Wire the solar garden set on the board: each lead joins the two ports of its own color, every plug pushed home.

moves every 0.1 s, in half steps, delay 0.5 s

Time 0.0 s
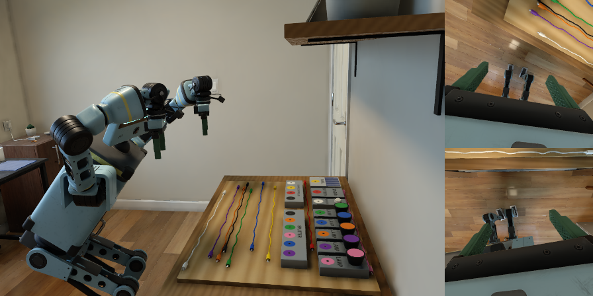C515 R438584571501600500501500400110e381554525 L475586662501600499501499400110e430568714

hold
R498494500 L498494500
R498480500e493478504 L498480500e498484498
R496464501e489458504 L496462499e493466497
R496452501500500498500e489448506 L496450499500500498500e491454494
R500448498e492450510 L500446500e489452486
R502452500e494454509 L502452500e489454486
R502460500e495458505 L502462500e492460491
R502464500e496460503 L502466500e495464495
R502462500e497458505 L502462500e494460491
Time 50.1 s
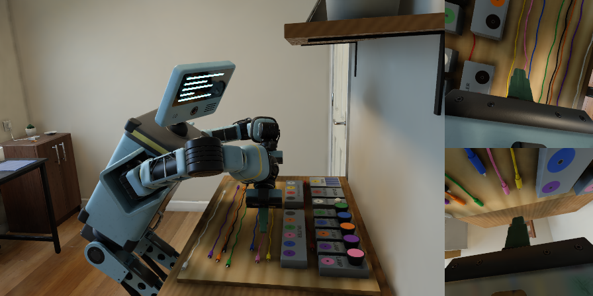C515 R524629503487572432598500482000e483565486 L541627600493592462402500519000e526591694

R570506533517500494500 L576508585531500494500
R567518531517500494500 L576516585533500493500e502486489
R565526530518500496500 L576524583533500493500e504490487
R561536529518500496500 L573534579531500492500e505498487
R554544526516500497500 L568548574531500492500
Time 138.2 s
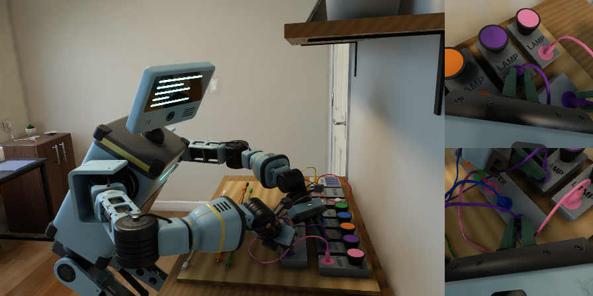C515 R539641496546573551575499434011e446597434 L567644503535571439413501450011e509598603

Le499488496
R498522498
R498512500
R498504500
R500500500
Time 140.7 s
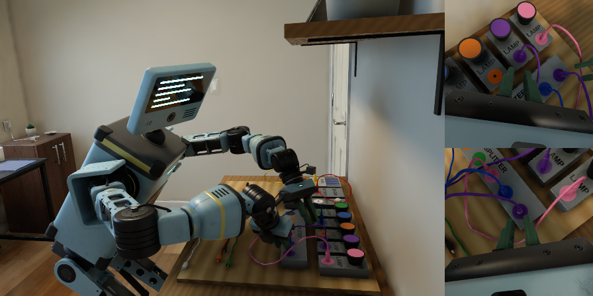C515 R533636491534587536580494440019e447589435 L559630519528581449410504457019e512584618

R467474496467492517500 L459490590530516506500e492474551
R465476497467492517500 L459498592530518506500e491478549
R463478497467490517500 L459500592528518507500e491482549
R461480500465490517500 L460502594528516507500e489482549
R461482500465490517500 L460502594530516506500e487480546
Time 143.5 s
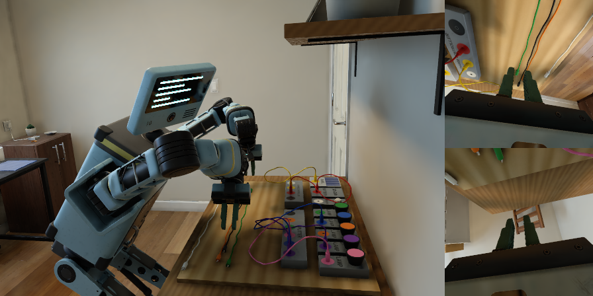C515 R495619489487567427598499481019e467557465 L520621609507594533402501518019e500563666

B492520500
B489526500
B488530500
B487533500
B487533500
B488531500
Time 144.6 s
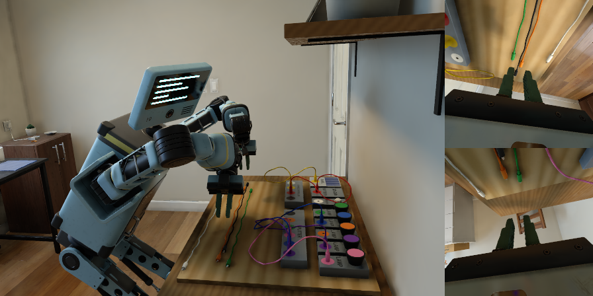C515 R491619512487567427598499481019e463557489 L515621633507594533402501518019e495563690

hold
hold
hold
R500500502
hold
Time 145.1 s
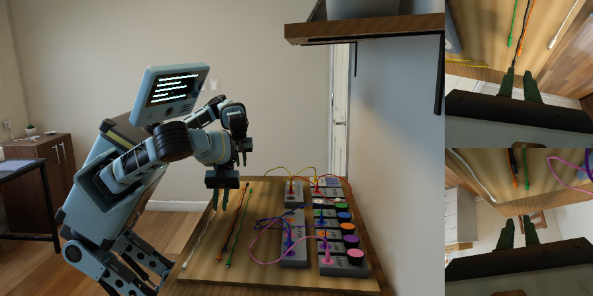C515 R489619522487567427598499482019e461557498 L513621642507594533402501518019e493563699

hold
R500514498 L500512500500500500481
R499528496 L500526500
R498548490 L500542500
R497564486 L500554500
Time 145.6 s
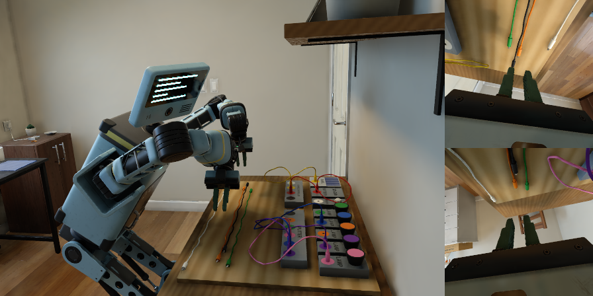C515 R489619521487567427598499481019e461557498 L514621641507594533402501518019e493563698

R498570482 L500562500
R498566482e511532492 L500560500e511522496
R497552484e507524493 L500548500
R497534486e503516493 L500532500
R498516492 L500516500
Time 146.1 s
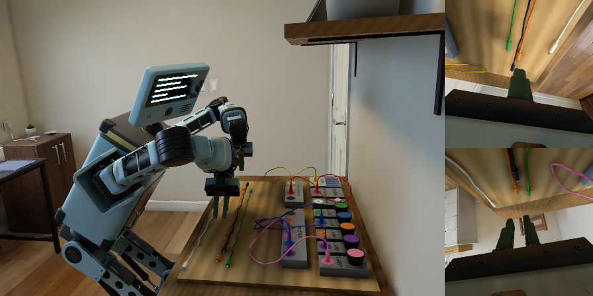C515 R489627520487567427598499481019e462561497 L514628641507594533402501518000e494565698

hold
R500500500
R500500500
hold
hold
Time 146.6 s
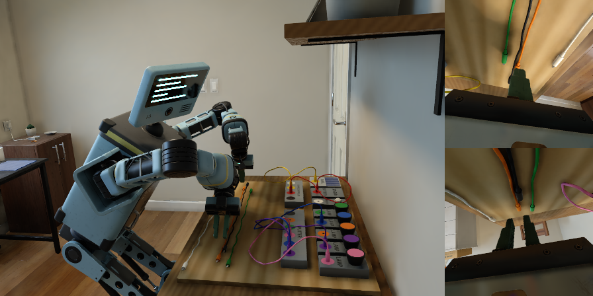C515 R488641515487567427598499481019e465569495 L514641641507594533402501518000e497572698

hold
R500500498 L500498498
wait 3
L501518504
L501534506
L499544506
L500546502
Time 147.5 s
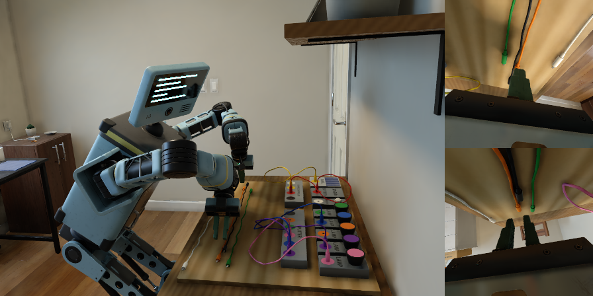C515 R488641515487567427598499481019e465569494 L514640641507594533402501518000e497571697

L500538500
L498528498
L492514502
L484504503
L478504504
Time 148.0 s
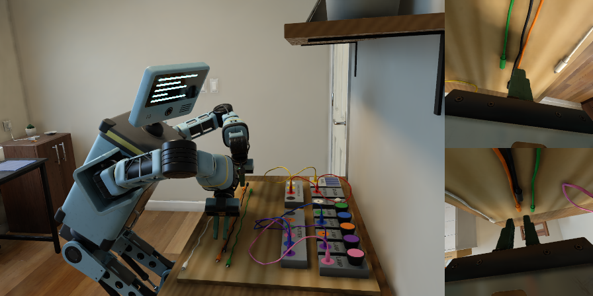C515 R488641515487567427598499481019e465569494 L514646642507594533402501518000e498575698

L476504505e497494505
L484500503
L492496502
L498486502506500501500
L501478504514500497500
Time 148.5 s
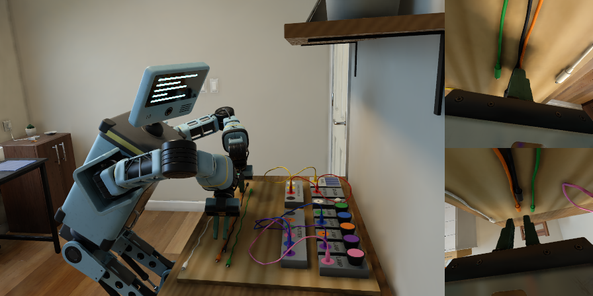C515 R488641515487567427598499481019e465569494 L512652642507594533402501518000e499578698

L500472502522502496500
L500470502527502494500
L502470498533502493500
L501474494535502493500
R500500500 L500480490536502495500e511480420
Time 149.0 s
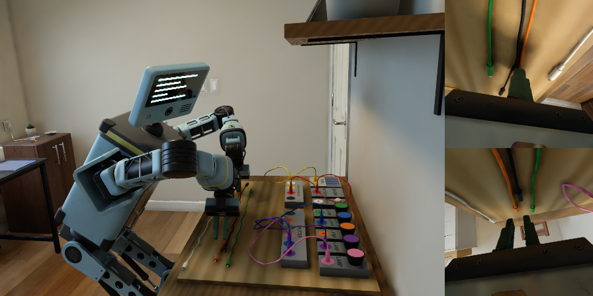C515 R488641515487567427598499481019e465569494 L509651643507593535402501518000e499576698

L500488488531502494500e504476420
L500494488524502495500e500480431
L500496492516502497500e498486449
L501498496508500498500e497488474
Le499496494
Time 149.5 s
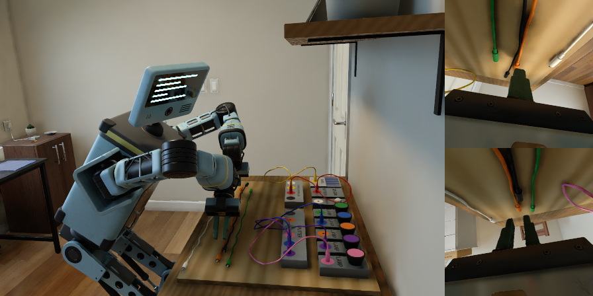C515 R488641515487567427598499481019e465569494 L510643642513579560402501520000e502570679

hold
hold
hold
hold
R498506492 L502506510500500500519
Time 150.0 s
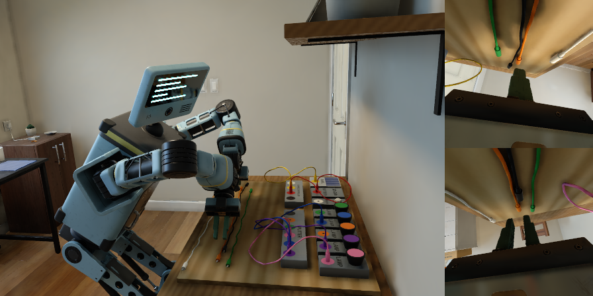C515 R488641515487567427598499481019e465569494 L510641640516567572402501521000e502566668

R498516480500502500500 L504514522
R496528468500506500500 L509522535500498500500
R494534460500508500500 L513526542500496500500
R493532465500506500500 L510526541
R493528475500504500500 L506524529500498500500
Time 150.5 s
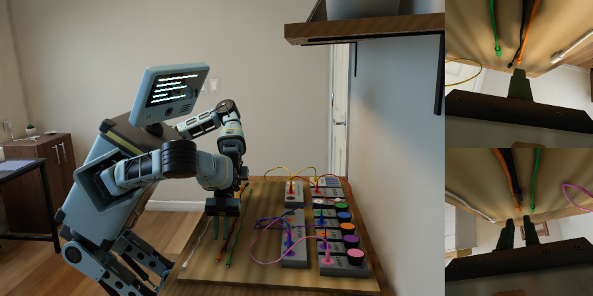C515 R488641515487567427598499481019e465569494 L510641640516567572402501521000e502566668

R495524487 L501522516
R499518494 L501518506
R500510498 L496510503
L490504502
L486500501
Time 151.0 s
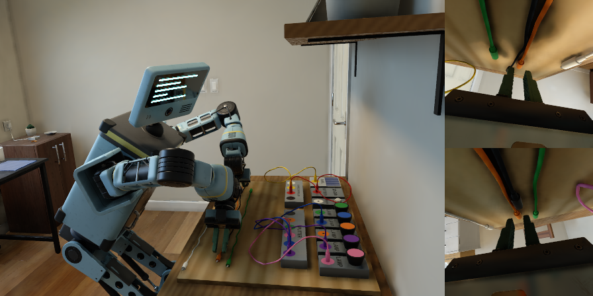C515 R487649506483567428597499476019e462574488 L512648650515567573402501519019e503570676

R500504500 L486500501
L486500503
L488500502
L494504501
L498508500
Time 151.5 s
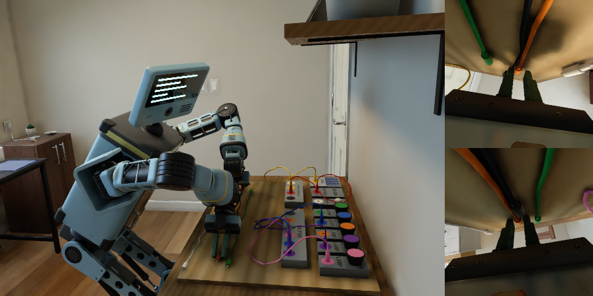C515 R487651505483567428597499476019e462576488 L511651652515567573402501519019e503572677

L502510500
L502512500e501498494
Le501500494
hold
hold
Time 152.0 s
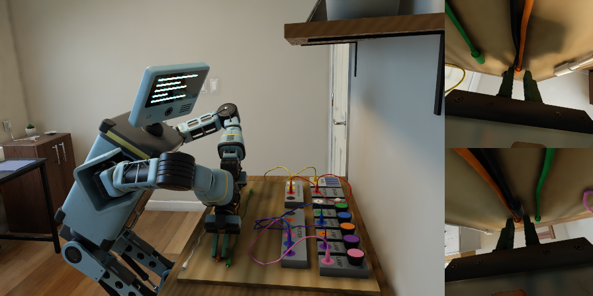C515 R487651505483567428597499476019e462576488 L508651652515567573402501519019e503572677

hold
L502508500
L502500500
L500488500
L500482510
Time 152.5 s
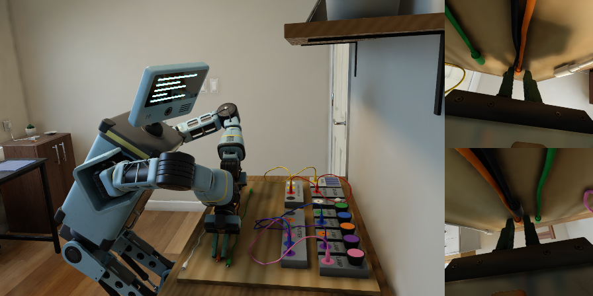C515 R487651505483567428597499476019e462576488 L508651652515566573402502519019e503571676

L501482524
L500488539
L501498545
L501508536
L500516522
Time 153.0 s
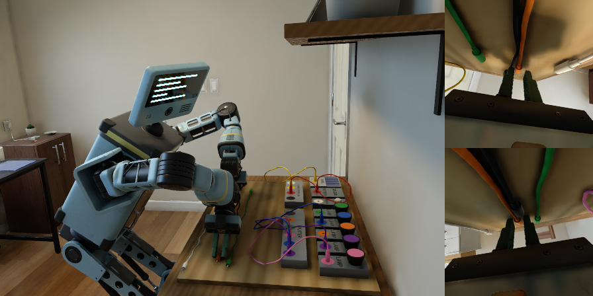C515 R487651505483567428597499476019e462576488 L508649653515567573402501519019e503570678

L500518510
L503518504
L508512498
L515504495
L525500493
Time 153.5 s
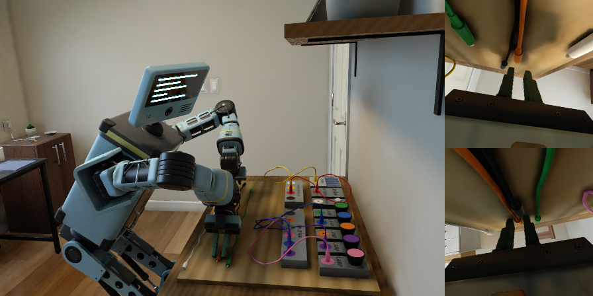C515 R487651505483567428597499476019e462576488 L508649662515567573402501519019e501569686

L531500494e500494492
L530500496
L522500498
L512500498
hold
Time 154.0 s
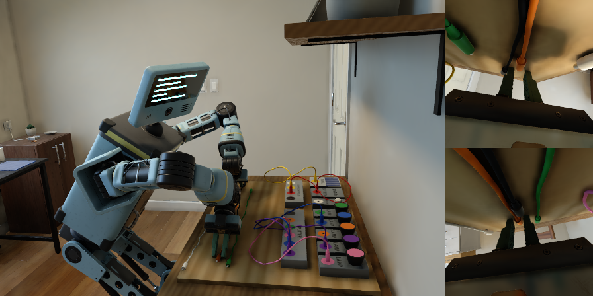C515 R487651505483567428597499476019e462576488 L511652662514567573402501519019e501571687

hold
hold
L496492499
L489480498
L483476485
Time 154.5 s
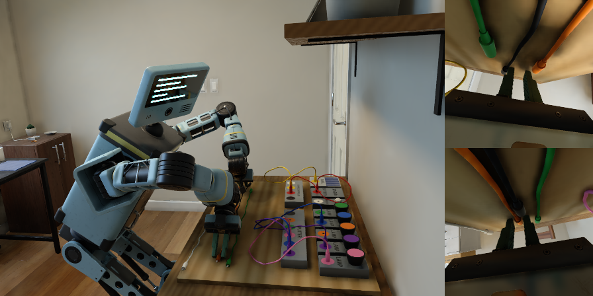C515 R487651505483567428597499476019e462576488 L516651661514567573402501519019e501571685

L480480469
L476490454
L475498448
L481502455
L487502468
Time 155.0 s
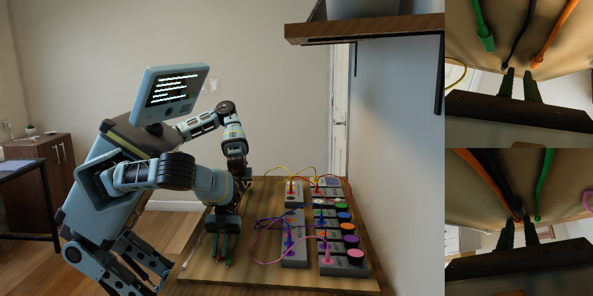C515 R487651505483567428597499476019e462576488 L515649661515567573402501519019e501570685

L493500485
L499500496
hold
hold
L503504504500494500500
